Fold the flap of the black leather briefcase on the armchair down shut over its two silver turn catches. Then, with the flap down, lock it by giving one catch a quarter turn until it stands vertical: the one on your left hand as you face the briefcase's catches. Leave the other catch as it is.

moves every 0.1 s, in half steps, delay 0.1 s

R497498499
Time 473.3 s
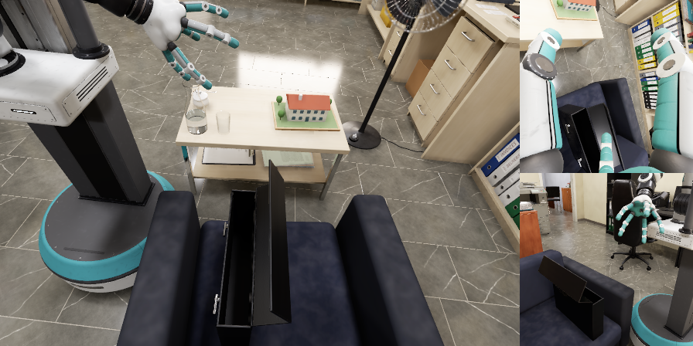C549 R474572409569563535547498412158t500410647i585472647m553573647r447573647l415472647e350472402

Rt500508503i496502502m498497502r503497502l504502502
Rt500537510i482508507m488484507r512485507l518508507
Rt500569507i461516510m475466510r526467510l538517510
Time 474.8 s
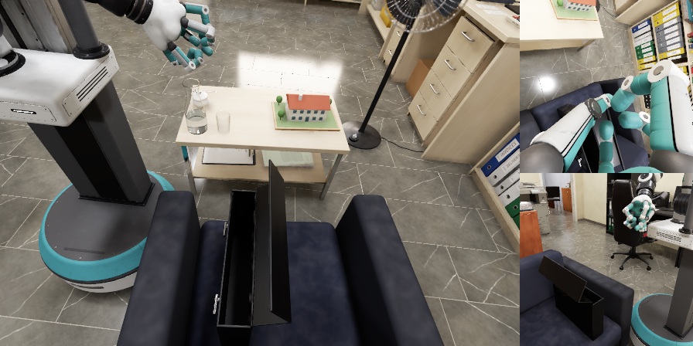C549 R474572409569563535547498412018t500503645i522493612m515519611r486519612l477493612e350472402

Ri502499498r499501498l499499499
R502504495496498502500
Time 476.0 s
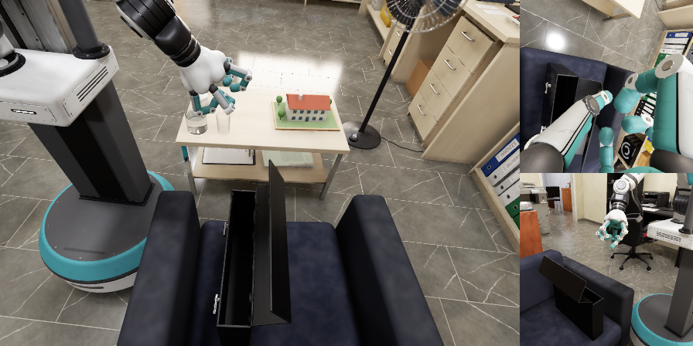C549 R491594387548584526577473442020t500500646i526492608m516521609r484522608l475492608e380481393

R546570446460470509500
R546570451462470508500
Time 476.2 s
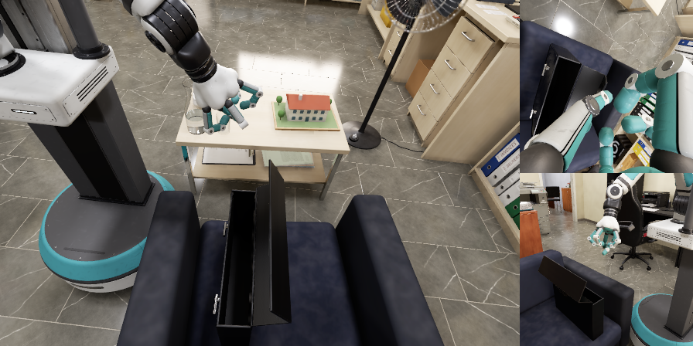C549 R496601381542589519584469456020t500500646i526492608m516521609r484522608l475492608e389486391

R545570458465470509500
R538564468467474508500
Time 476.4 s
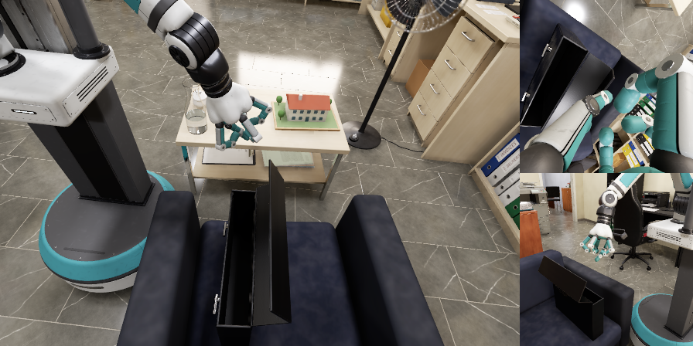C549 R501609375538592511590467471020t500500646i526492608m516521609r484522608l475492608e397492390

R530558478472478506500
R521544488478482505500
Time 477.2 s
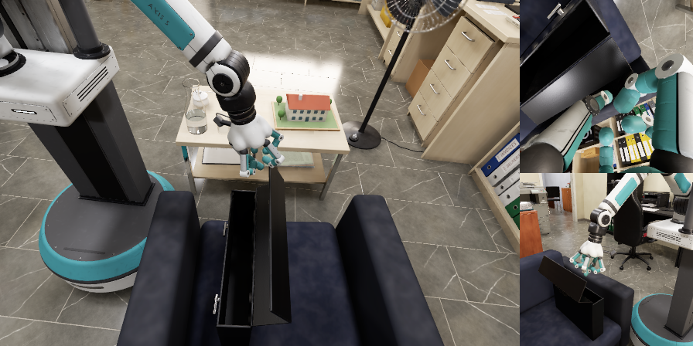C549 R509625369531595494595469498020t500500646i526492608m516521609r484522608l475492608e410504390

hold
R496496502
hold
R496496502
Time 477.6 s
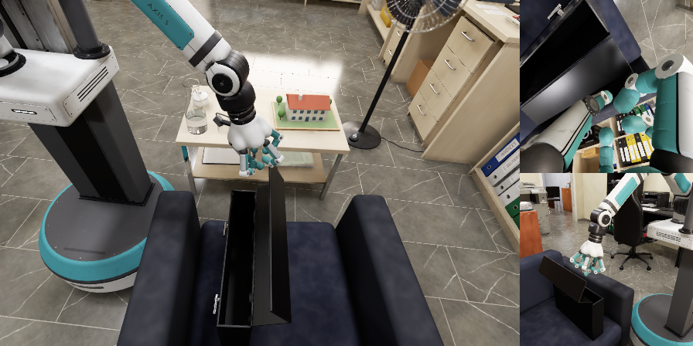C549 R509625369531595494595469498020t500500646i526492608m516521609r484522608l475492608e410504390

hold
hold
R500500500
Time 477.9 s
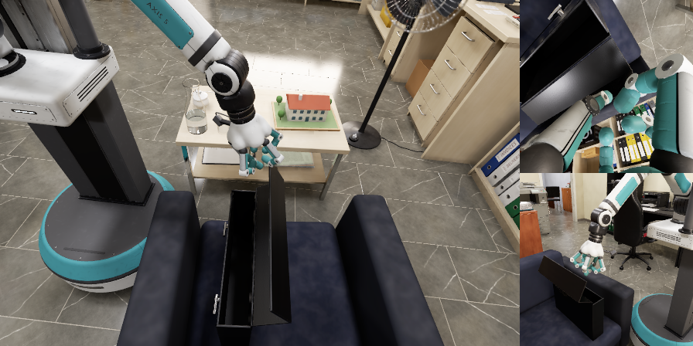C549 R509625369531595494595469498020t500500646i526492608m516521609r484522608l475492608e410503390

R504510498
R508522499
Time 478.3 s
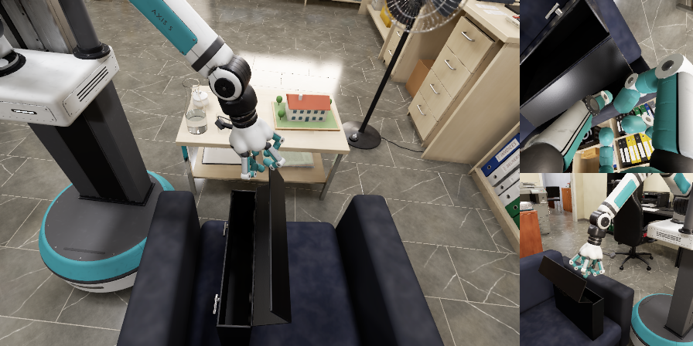C549 R511629369531595494595469498020t500500646i526492608m516521609r484522608l475492608e411505389

R515530500
R513528501
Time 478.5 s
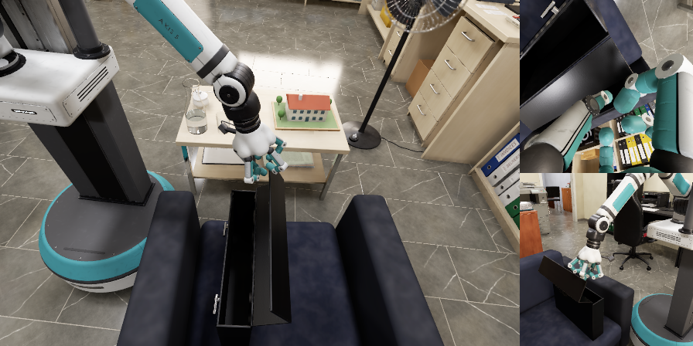C549 R513632369531595494595469498020t500500646i526492608m516521609r484522608l475492608e414508389

R509522500501500497500
R502518499500500496500
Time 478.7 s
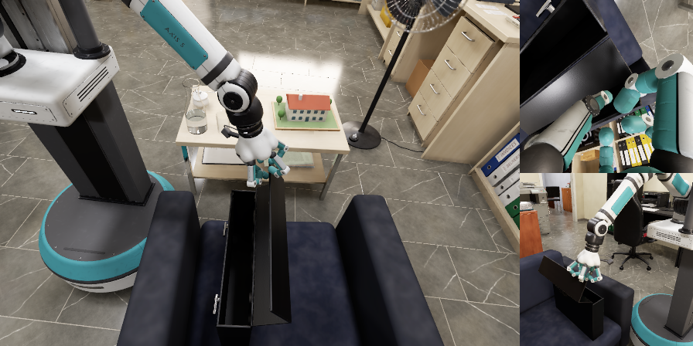C549 R514635369531595494595469498020t500500646i526492608m516521609r484522608l475492608e416511389

R488508499499500492500
R474502501497500488500
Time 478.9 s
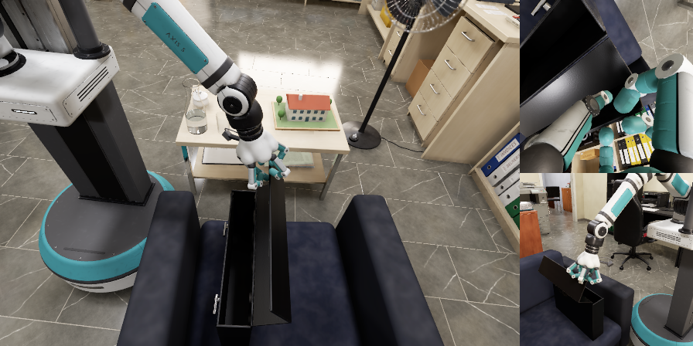C549 R515636369533594494594467498020t500500646i526492608m516522607r484522608l475492608e416512389

R463500501496502486500m500500501
R457502502495502485500
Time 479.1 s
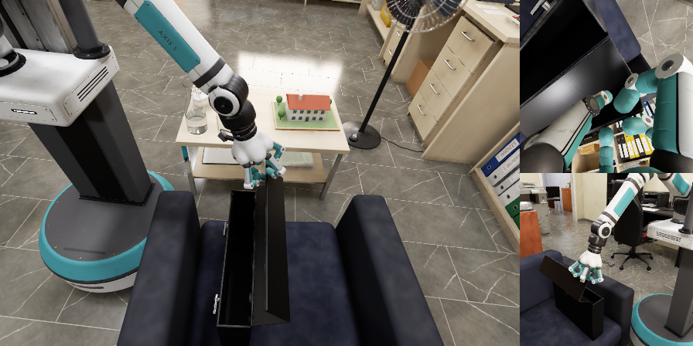C549 R512636369538592493593462499020t500500646i526492608m515522607r484522608l475492608e415510389

R459504501495502485500m501500502
R466506502497500488500
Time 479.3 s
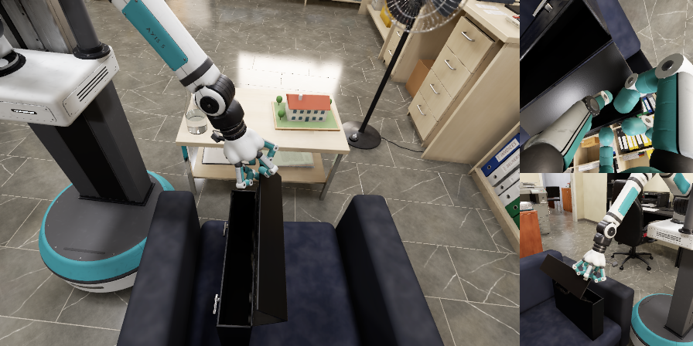C549 R508636369543590491590457498020t500500646i526492608m515523606r484522608l475492608e412506389

R472508502499500492500
R473508499499502492500m502499503
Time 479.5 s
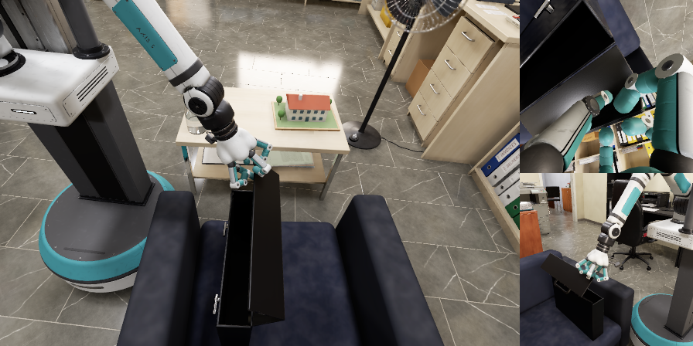C549 R505636369547588490588453499020t500500646i526492608m515523606r484522608l475492608e410504389

R471508500498502490500
R471510504498500490500m502499504
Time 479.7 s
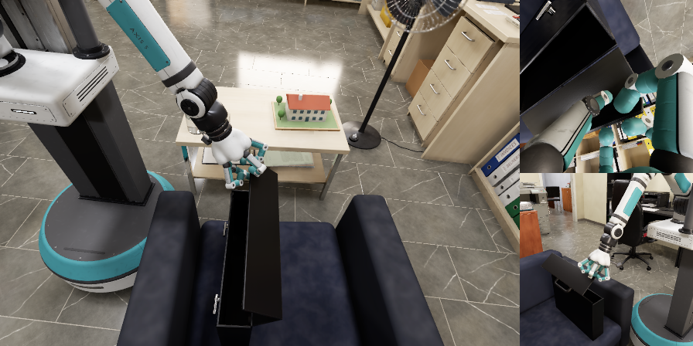C549 R503637369550586489587450498020t500500646i526492608m515522606r484522608l475492608e409503389

R470514502498500490500m502499504
R469514499497502488500m501500503
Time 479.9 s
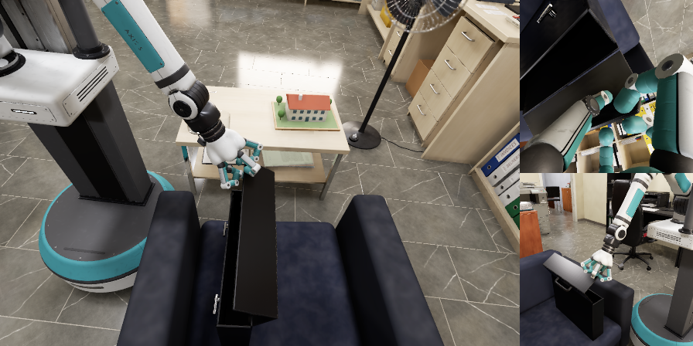C549 R500638370553584488585447498020t500500646i526492608m517522609r484522608l475492608e409502390

R469512499494502487500
R469512503492504488500
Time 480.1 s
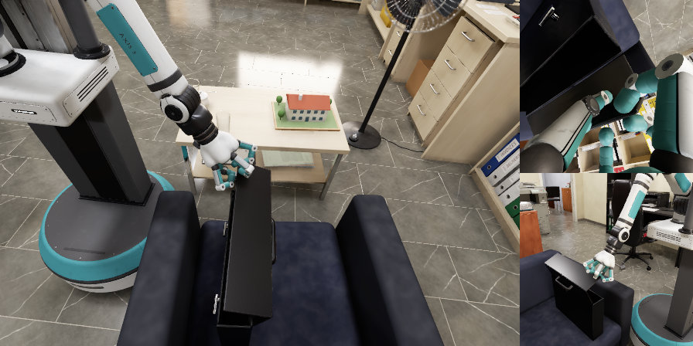C549 R497639369556582487582443498020t500500646i526492608m517521610r484522608l475492608e408502389

R458522510487510482500m499500500
R447532515480516476500
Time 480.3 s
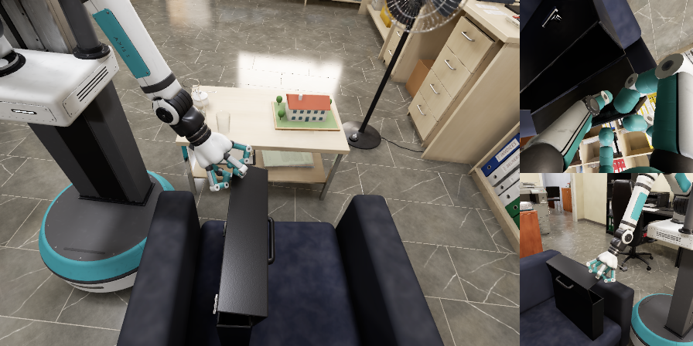C549 R494641370560578483579439498020t500500646i526492608m517522611r484522608l475492608e408502390

R446544516476522476500
R454550519474524477500
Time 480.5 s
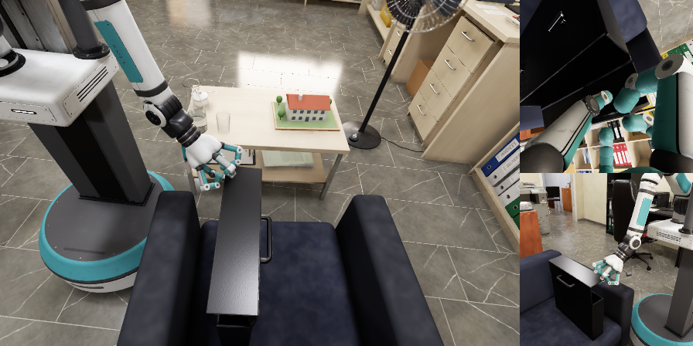C549 R488645371566570473573431498020t500500646i526492608m517522611r484522608l475492608e411504392

R462554519475526478500m499500498
R471556518477526482500
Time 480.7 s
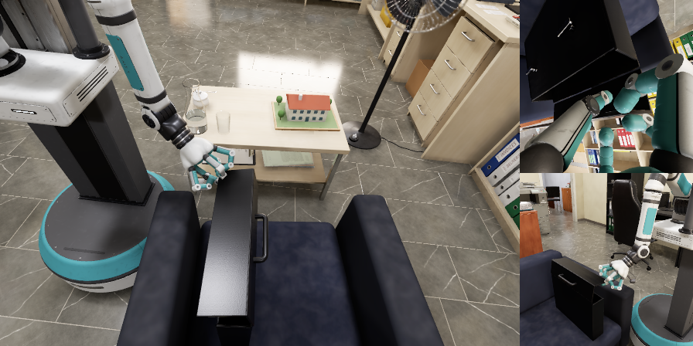C549 R483651373568562461567426499020t500500646i526492608m516522610r484522608l475492608e416510397

R480556513480526485500m500500498
R485556511481524487500m500500499
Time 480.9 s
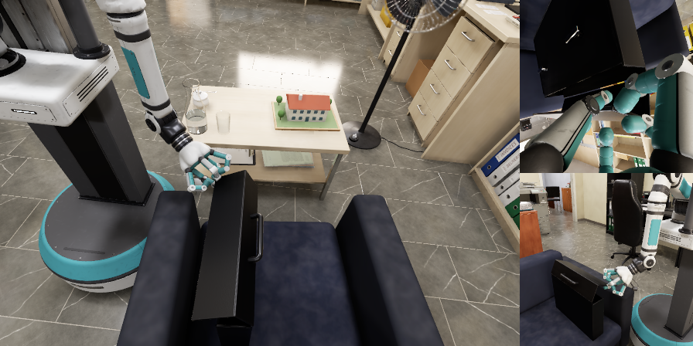C549 R481657374567554449562422499020t500500647i526492608m516522609r484522608l475492608e422519404

R491552509484522488500
R494550507487518490500
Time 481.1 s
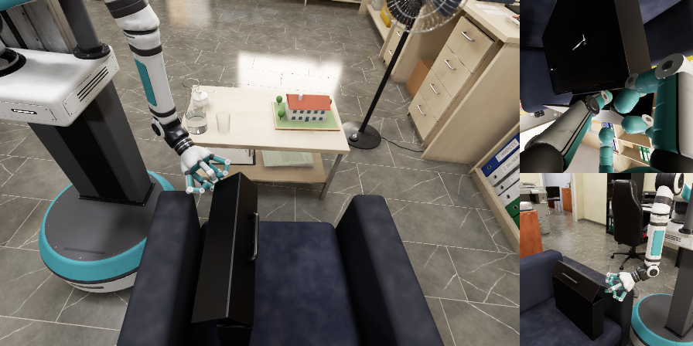C549 R479663375565547440558419499020t500500647i526492608m516522608r484522608l475492608e426529410

R500546504490514493500
R503542503493512494500
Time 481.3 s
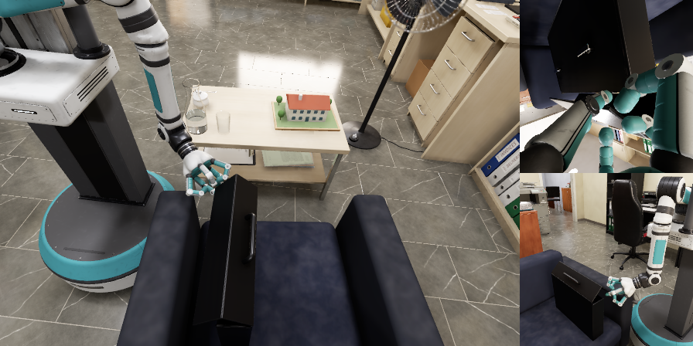C549 R479668375562542434555417499020t500500647i526492608m516522608r484522608l475492608e429538415

R507538501495510494500
R509534500496506495500
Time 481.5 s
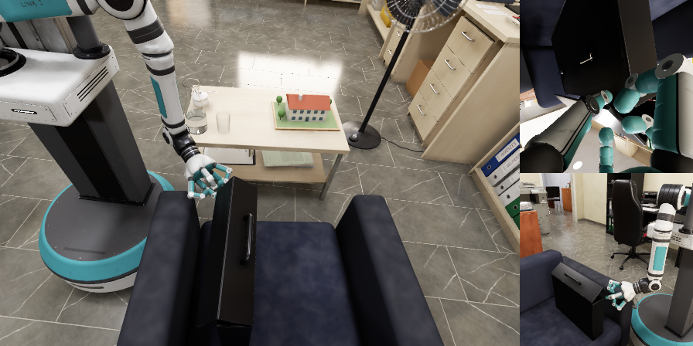C549 R480672375560539430553416499020t500500647i526492608m516522608r484522608l475492608e430545417

R509530500
R511526500499500498500
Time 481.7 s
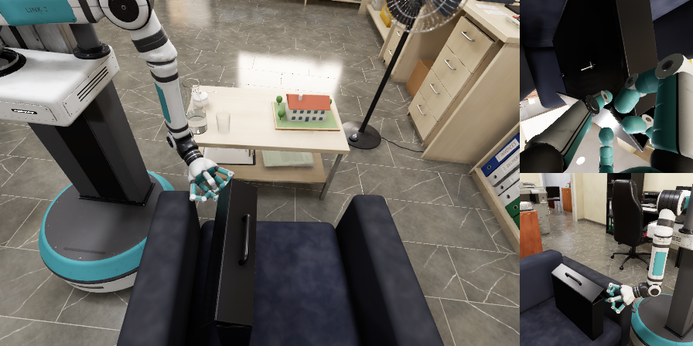C549 R481677376559537428552415499020t500500647i526492608m516522608r484522608l475492608e431552418

R511524500
R511522500
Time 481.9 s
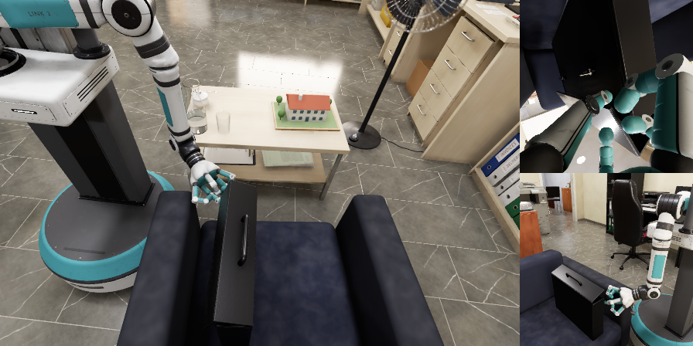C549 R483680376559536428552414499020t500500647i526492608m516522608r484522608l475492608e431556418

R510518498
R508512499501500497500
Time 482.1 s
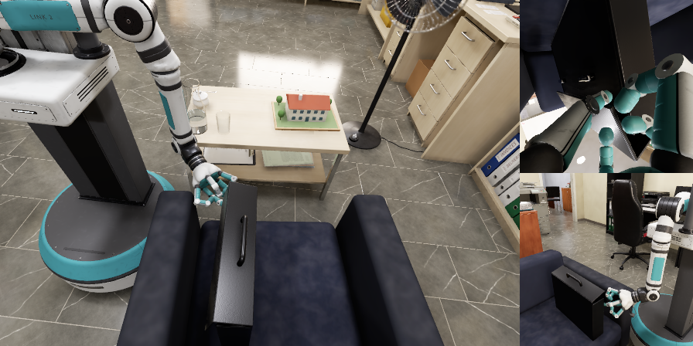C549 R484682376559536428552414499020t500500647i526492608m516522608r484522608l475492608e431557418

hold
R500500500
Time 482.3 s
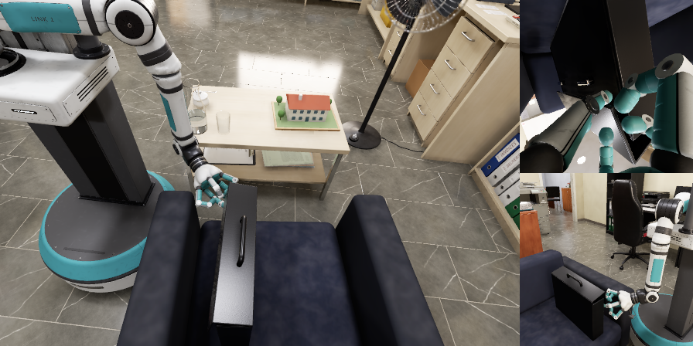C549 R484683375560536428551414499020t500500647i526492608m516522608r484522608l475492608e431559418

hold
hold
R493500499501500506500
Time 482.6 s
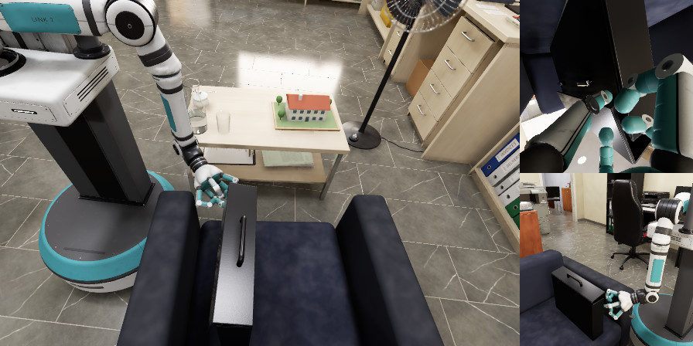C549 R484683375560536428551414499020t500500647i526492608m516522608r484522608l475492608e431560418

R487502499499500513500
R483502501500500515500
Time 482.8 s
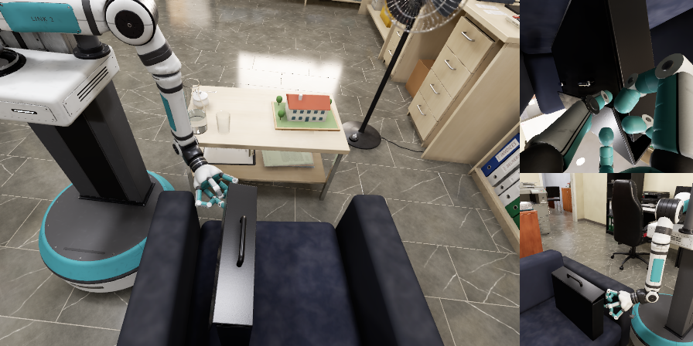C549 R483683375558539428555416499020t500500647i526492608m516522608r484522608l475492608e431558418

R483500501501500513500
R482494499500500509500
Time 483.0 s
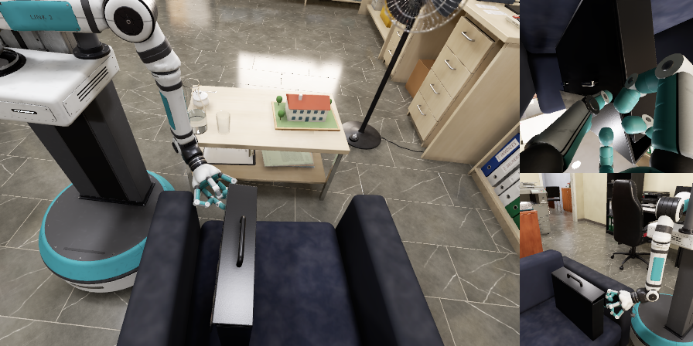C549 R481684376556542429559419499020t500500647i526492608m516522608r484522608l475492608e431557418

R484484498498498510500
R486470498494492520500
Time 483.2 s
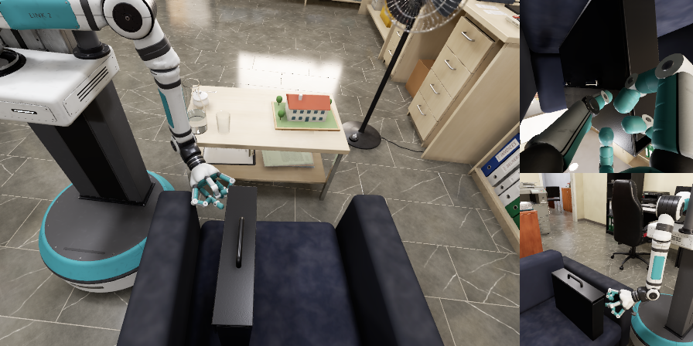C549 R480683376555543428561421500020t500500647i526492608m516522608r484522608l475492608e431556418

R486458498491486533500
R488458497488478541500
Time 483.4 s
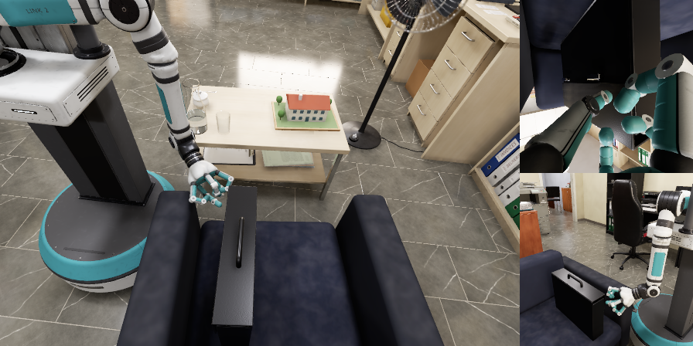C549 R479679376554546429568427504020t500500647i526492608m516522608r484522608l475492608e431551418

R489466496486470546500
R490472493485466550500
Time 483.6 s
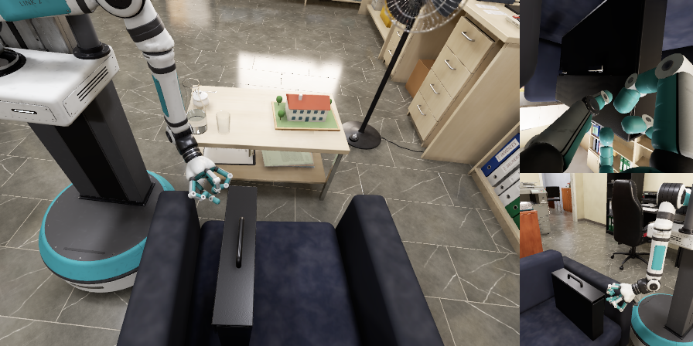C549 R477675375553551432578439515020t500500647i526492608m516522608r484522608l475492608e430544417

R490476493485464550500
R490478492487460550500
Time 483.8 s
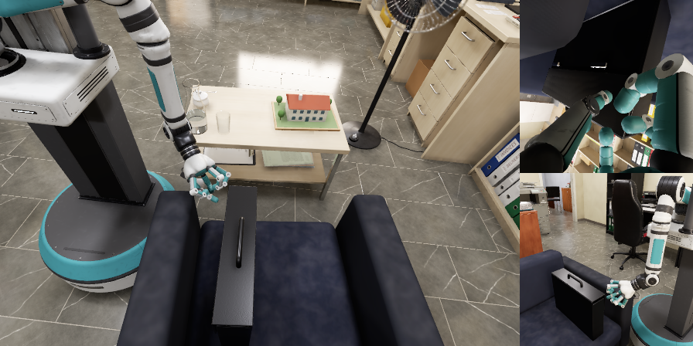C549 R476673375551557436585456529020t500500647i526492608m516522608r484522608l475492608e429538414

R489480490489456549500
R491482489489454544500
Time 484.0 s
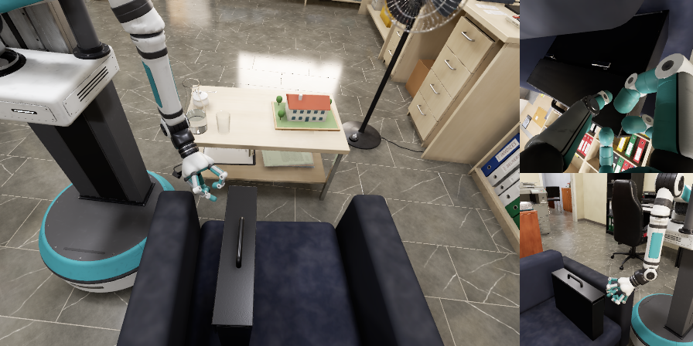C549 R475671374549564441586474544020t500500647i526492608m516522608r484522608l475492608e427532411

R492484488490452542500
R492486486491450539500
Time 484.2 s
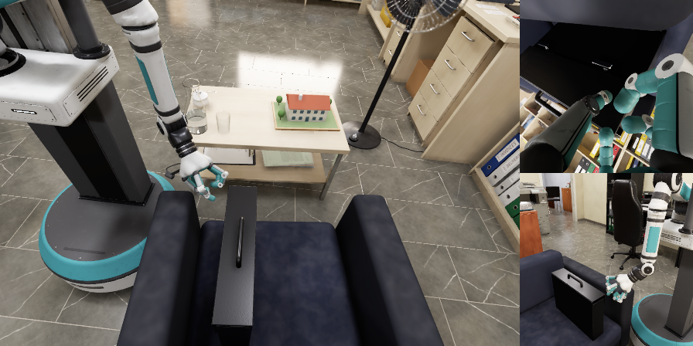C549 R474669373548570447580490559020t500500647i526492608m516522608r484522608l475492608e425527407

R493488485492448536500
R493492484491446535500
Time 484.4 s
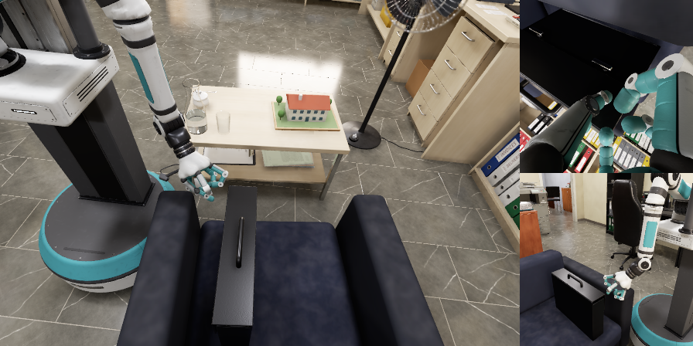C549 R474668372547576456563505577020t500500647i526492608m516522608r484522608l475492608e423521400

R494494483492444530500
R499494483492444526500
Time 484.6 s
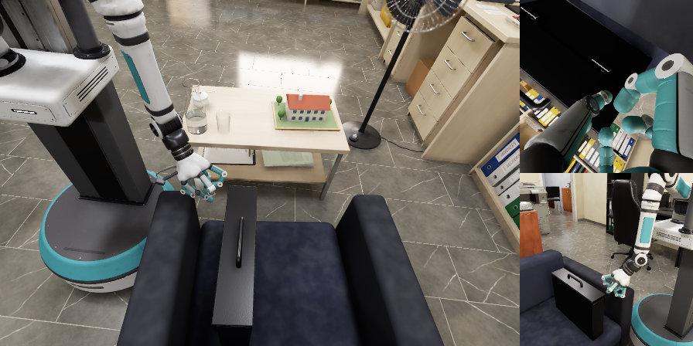C549 R473668371546580461550513586020t500500647i526492608m516522608r484522608l475492608e422519398

R501496482492442521500
R503498481493440519500
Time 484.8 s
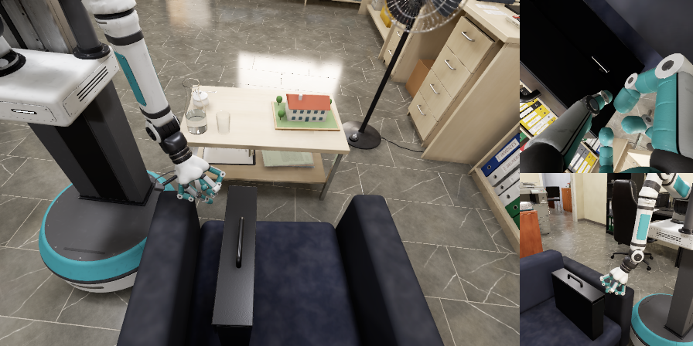C549 R473667369547583468529520594020t500500647i526492608m516522608r484522608l475492608e420517394

R503500481491440515500
R505500482492440510500
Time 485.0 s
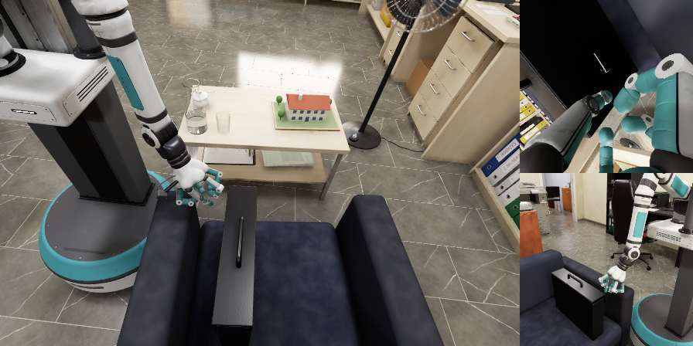C549 R474668367547585477505524597020t500500647i526492608m516522608r484522608l475492608e419516389

R507502486491440509500
R510504487491440504500
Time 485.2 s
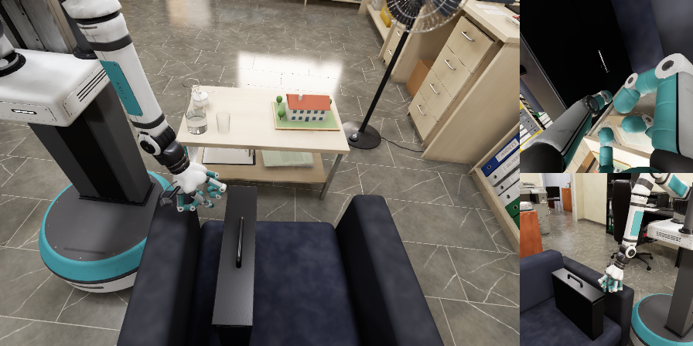C549 R475668365548586485483527595020t500500647i526492608m516522608r484522608l475492608e417516384

R510506487489438500500
R508506490489438496500
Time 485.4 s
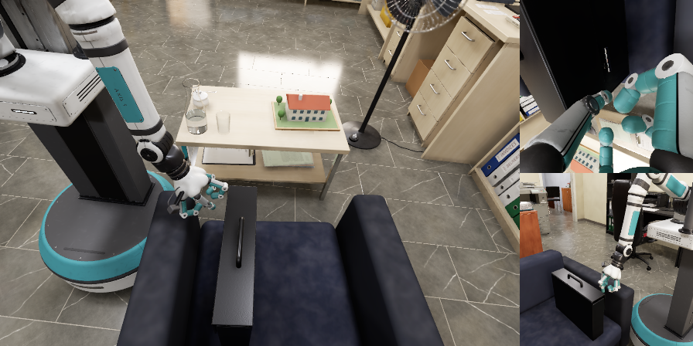C549 R476669364550586492462530587020t500500647i526492608m516522608r484522608l475492608e417516380

R509506491489440494500
R507510492487442490500
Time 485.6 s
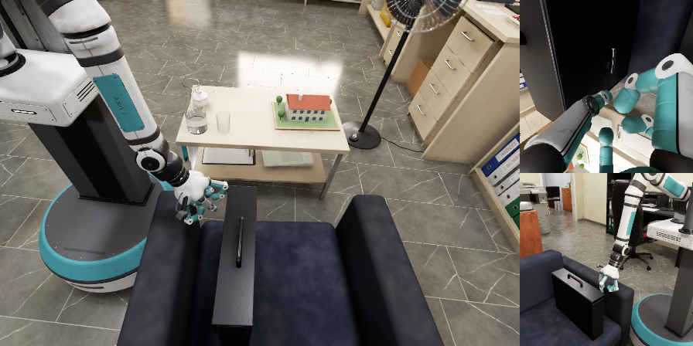C549 R477669363552585500443534575020t500500647i526492608m516522608r484522608l475492608e416518375

R509514491487444486500
R510520493486444484500
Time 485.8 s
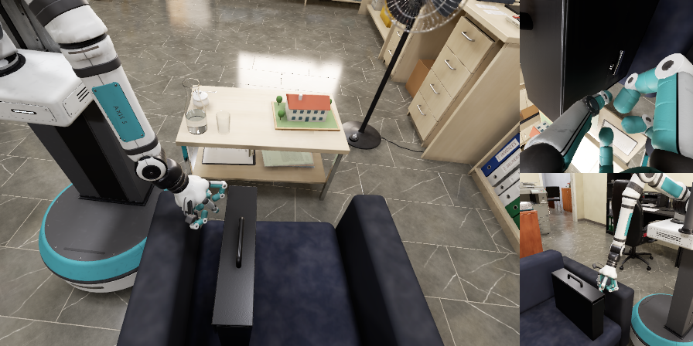C549 R478671362554584507430540559020t500500647i526492608m516522608r484522608l475492608e416520372

R510528493486446482500
R506532495488458483500
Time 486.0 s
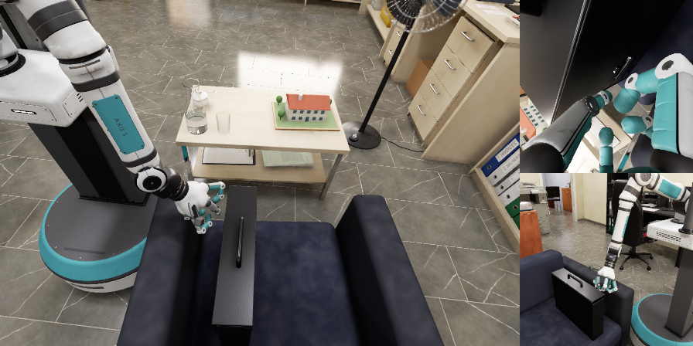C549 R480673362557581515422547541020t500500647i526492608m516522608r484522608l475492608e416524368

R503530497492472486500
R498522501497486493500
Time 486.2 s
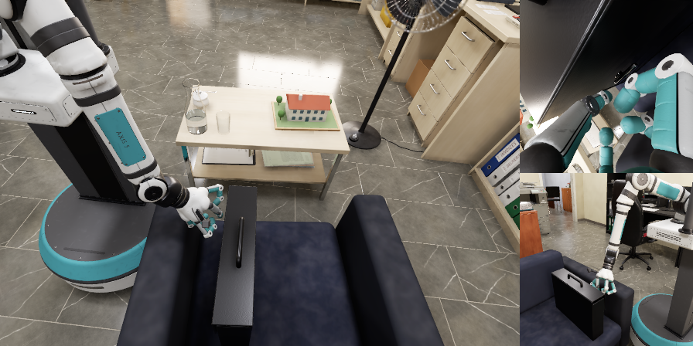C549 R481678361559578520420554526019t500500647i526492608m515521608r484522608l475492608e417531363

hold
Rm501501500
